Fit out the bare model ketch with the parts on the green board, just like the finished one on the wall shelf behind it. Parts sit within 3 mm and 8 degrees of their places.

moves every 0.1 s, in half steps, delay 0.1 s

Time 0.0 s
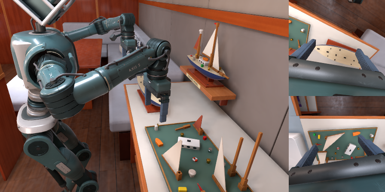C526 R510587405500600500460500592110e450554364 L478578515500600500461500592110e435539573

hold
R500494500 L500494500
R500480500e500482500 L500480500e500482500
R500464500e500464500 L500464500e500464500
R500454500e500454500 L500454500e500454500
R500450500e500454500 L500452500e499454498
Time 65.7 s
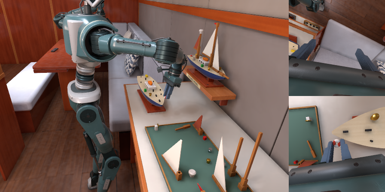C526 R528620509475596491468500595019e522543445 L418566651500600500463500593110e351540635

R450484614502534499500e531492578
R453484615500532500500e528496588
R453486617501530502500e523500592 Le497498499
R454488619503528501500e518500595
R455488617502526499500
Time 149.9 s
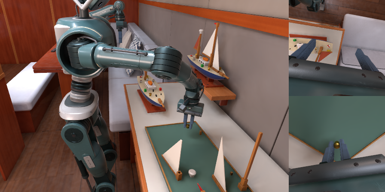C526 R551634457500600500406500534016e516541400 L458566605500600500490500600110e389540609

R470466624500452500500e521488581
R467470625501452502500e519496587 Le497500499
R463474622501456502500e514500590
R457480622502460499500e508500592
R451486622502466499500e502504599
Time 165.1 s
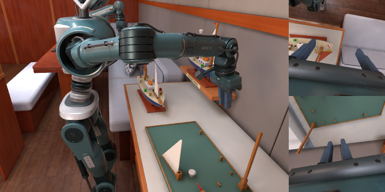C526 R575584412523597506475500597022e495524376 L458566605500600500490500600110e389540609

R556502397499506498500e519518513
R549504409e528518520
R541504427
R528504452
R516502473
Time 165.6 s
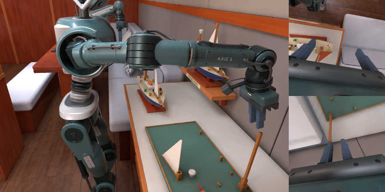C526 R589585385525597505483499599022e500528379 L458566605500600500490500600110e389540609

hold
R502500499
hold
hold
hold
R501508502500494500500
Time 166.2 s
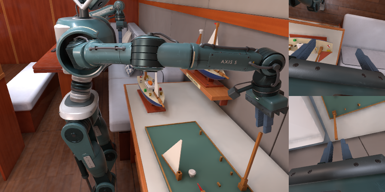C526 R591585382525597505483500599022e502530381 L458566605500600500490500600110e389540609

R501516502500488500500
R502524499500490500500
R501532497
R500544500
R500548500
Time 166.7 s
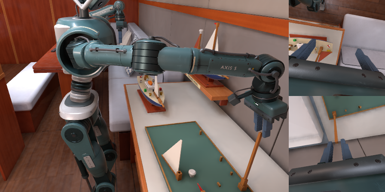C526 R592590382525597506477500597022e503532381 L458566605500600500490500600110e389540609

R500540500
R500526500
R498512501
hold
hold
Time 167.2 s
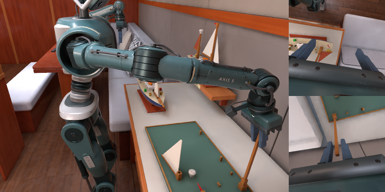C526 R592599382525597506477500597022e503536381 L458566605500600500490500600110e389540609

hold
R500500500500500500478
hold
hold
hold
hold
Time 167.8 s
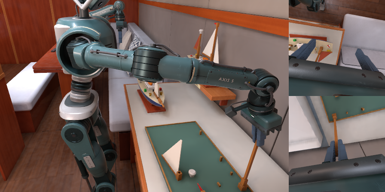C526 R592599382525597506477500597007e503536381 L458566605500600500490500600110e389540609

hold
R500490500
R500472500
R496450514e493472498
R489436537e488460496
R483434567500498500500e485458494
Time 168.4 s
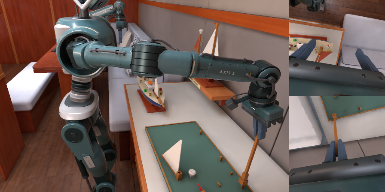C526 R591592384525597506477500597007e503533380 L458566605500600500490500600110e389540609

R475442593500494500500e486460496
R470450610500488500500e490464501
R468458617500482500500e496470508
R469466618501476502500e503474516
R465470622501472502500
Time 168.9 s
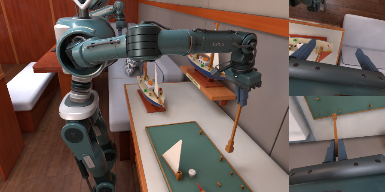C526 R584577412525596508466501594007e499523380 L458566605500600500490500600110e389540609

R463476620500468500500
R461480621502466499500e513482527
R458484620503464501500e518482534
R458486620501462502500e522484539
R457488622500458500500e524486545
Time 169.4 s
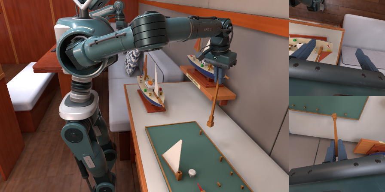C526 R572571448520597516436500577007e504516390 L458566605500600500490500600110e389540609

R455492623500458500500e526490550
R455494621500458500500e526490557
R456494619502458499500e527492561
R454496619503456501500e526498565
R453498617501458502500e525500574
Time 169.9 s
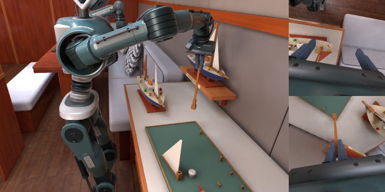C526 R561569478513597522413500549007e510514402 L458566605500600500490500600110e389540609

R453498617500458500500e521498580
R451498618502458499500
R449498617502462499500
R446498615500462500500e508506592
R443498612500464500500e501502595
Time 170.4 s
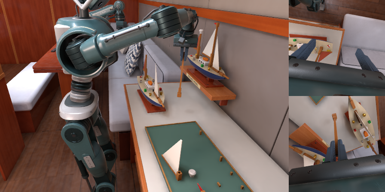C526 R548569510503597526401500512007e516515424 L458566605500600500490500600110e389540609

R439498612500466500500e494506595
R432500604502470499500e490506588
R418502593502474499500e485504575
R411504566500478500500e486498551
R408506529500484500500e491490518
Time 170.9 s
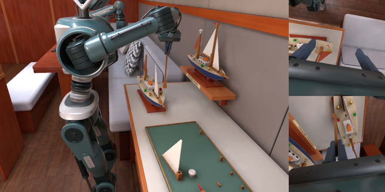C526 R525569540495597525402500480007e514516452 L458566605500600500490500600110e389540609

R427512504502490499500e497490492
R456518496e500496494
R480518496
hold
hold
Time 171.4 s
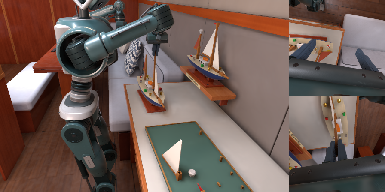C526 R514573540494596526403500476007e514514451 L458566605500600500490500600110e389540609

hold
R500502500
R497506499
R497510499
R499510498
R500510500
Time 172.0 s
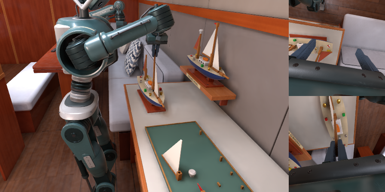C526 R514574540494597525403500476007e514515451 L458566605500600500490500600110e389540609

R500510500
R500510500
R500510500
R500510500
R500510500
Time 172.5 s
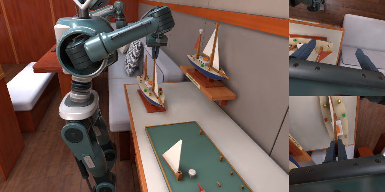C526 R514577540494596526403500476007e515517451 L458566605500600500490500600110e389540609

R500506500
hold
R500502500
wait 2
R500502500498500501515
hold
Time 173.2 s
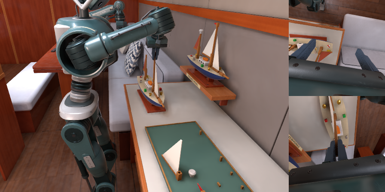C526 R514578540494596526403500476007e515517451 L458566605500600500490500600110e389540609

hold
hold
R500488500
R500470500
R506458485
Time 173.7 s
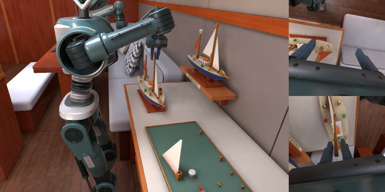C526 R514577540494597525403500476022e515517451 L458566605500600500490500600110e389540609

R514460459e501476460
R520480428498498501500e507482432
R527510398496496499500e513498409
R528530383493494498500e512508399
R524534378491494499500e505510397
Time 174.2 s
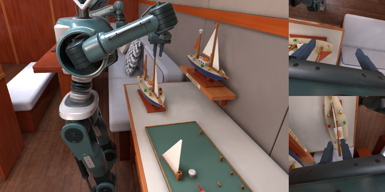C526 R518571525494597523403500475022e516513437 L458566605500600500490500600110e389540609

R517534376491494499500e497512398
R514534373490494497500e489512398
R510532374489494498500e481512401
R507530373489494498500e473514403
R507530373489494498500e467516403
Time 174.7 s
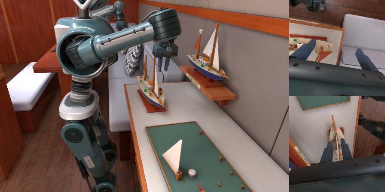C526 R522581487495599514405500469022e512517403 L458566605500600500490500600110e389540609

R507528373489494498500e460518406
R507530373489494498500e452522409
R507530373489492498500e445524413
R509528372490494497500
R510528374490496497500
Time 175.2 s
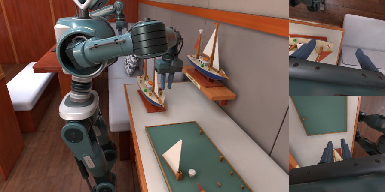C526 R524589456497600506407499463022e501522382 L458566605500600500490500600110e389540609

R512530375490496497500
R516530374492496496500
R519528375495496498500e424534445
R523528374e431532458
R522528385e441528469
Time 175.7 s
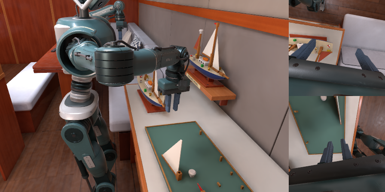C526 R527597421500600500409500460022e480533363 L458566605500600500490500600110e389540609

R518528399e452524478
R517524425e470520487
R511520452
R506514475
R503506490
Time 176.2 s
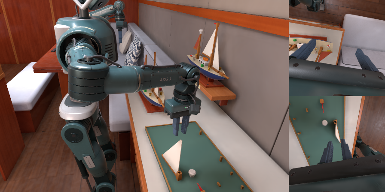C526 R532604397500600500409500459022e469539357 L458566605500600500490500600110e389540609

R501502497
R500500500
hold
R501508502500500500494
R501526502
R501544502
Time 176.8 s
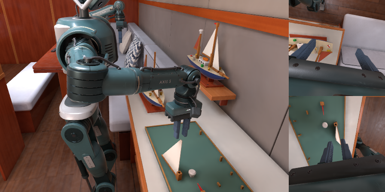C526 R532605396500600500409500459020e469539357 L458566605500600500490500600110e389540609

R501558502
R500556500
R500540500
R500522500
R500510500
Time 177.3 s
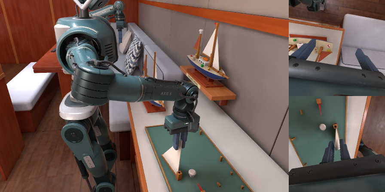C526 R532618396500600500409500460016e471541358 L458566605500600500490500600110e389540609

hold
hold
R500498500500500500484
hold
R500500500
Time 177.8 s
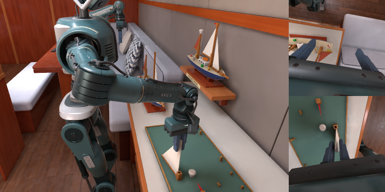C526 R532619396500600500409500460009e472541358 L458566605500600500490500600110e389540609

hold
R500498500
R500480500
R500458500
R501430504
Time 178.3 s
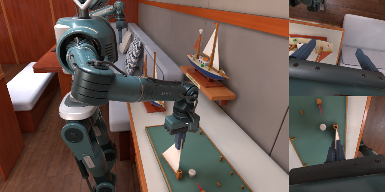C526 R532616396500600500409500460001e471541358 L458566605500600500490500600110e389540609

R506408513
R524404540
R542412572
R551424593e581446546
R552428603500502500500
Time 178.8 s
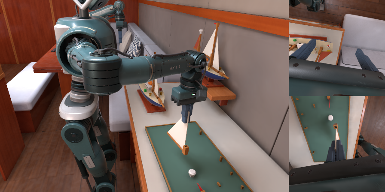C526 R540591410500600499409500459001e481532364 L458566605500600500490500600110e389540609

R537428603500504500500
R521424605500508500500
R496420601500510500500e544450555
R472418598502512499500e528446550
R451418593502514499500e514446542
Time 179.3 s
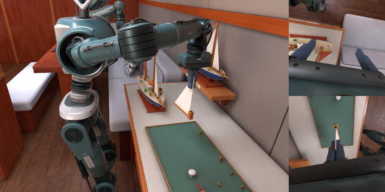C526 R544572435500600499406499465001e495521376 L458566605500600500490500600110e389540609

R442420585500516500500
R443422587500516500500
R449424593500516500500
R458424601502514499500e513440576
R468428606503514501500e510442585
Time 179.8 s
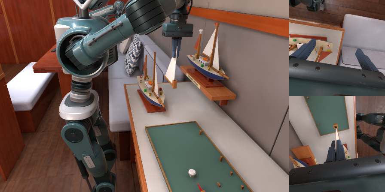C526 R529548463500600499402500481001e500503395 L458566605500600500490500600110e389540609

R478432609501514502500e510448598
R485436611500510500500e506454606
R491442603502506499500e502464599
R493456585502504499500e499478583
R496478556
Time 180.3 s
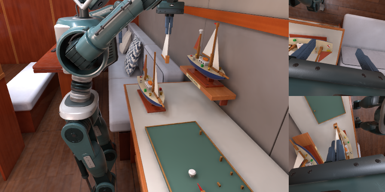C526 R525533489499600499401499489001e502493417 L458566605500600500490500600110e389540609

R498498530
R499504511
hold
hold
hold
B500504502
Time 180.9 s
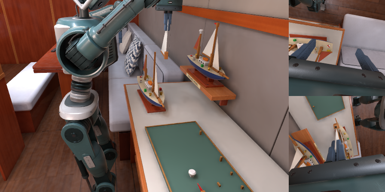C526 R524532495500600499401500490001e502492426 L458566605500600500490500600110e389540609

B500510505
B500516509
B500522512
B500527514
B500530516
